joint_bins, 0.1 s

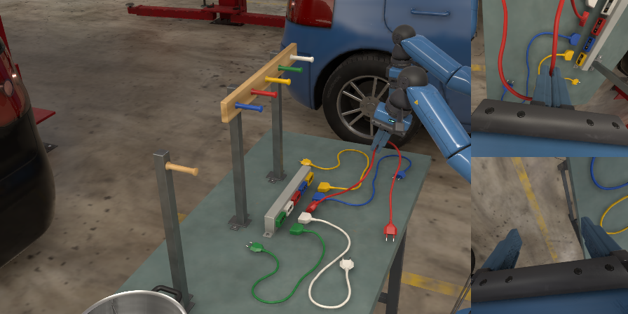R joints 16 21 94 0 -115 -16, 531 -341 159, 0 0 -100, 0 100 0, 94. L joints -24 0 128 -10 -109 -57, 442 91 205, 35 2 -93, 91 23 35, 5. Torso joints 766. Base. Camera -31 1432 980, 51 -71 -49, -83 -55 -6

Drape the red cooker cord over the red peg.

128 128 128 128 128 128 255 131 131 138 124 126 120 0 128 128 128 128
